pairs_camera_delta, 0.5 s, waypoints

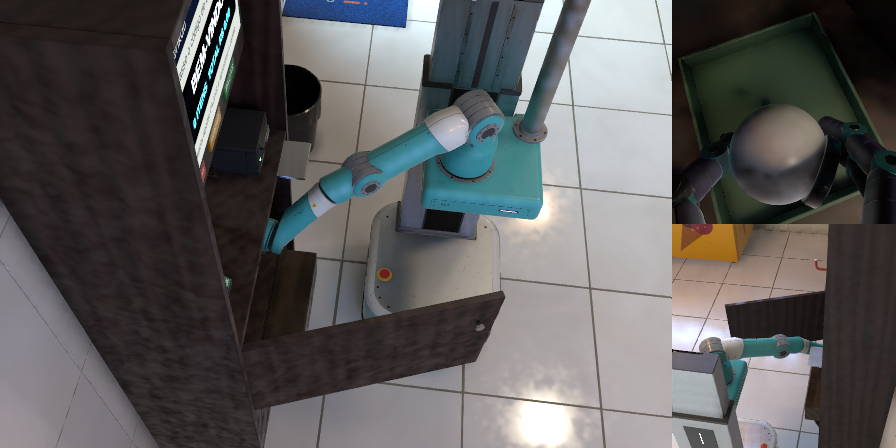R -274 63 1899, -55 15 82, 53 -70 48, 55, tips 0 -37 122, 10 29 123, -10 36 123. Camera 2234, 2 -56 -83

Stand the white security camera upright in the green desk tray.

rotation rx=+0.6 ry=-0.3 rz=+0.2 grip=+17 thumb thumb_x=+0 thumb_y=-10 thumb_z=+0 index index_x=+0 index_y=+14 index_z=+0 middle middle_x=+0 middle_y=+11 middle_z=+0
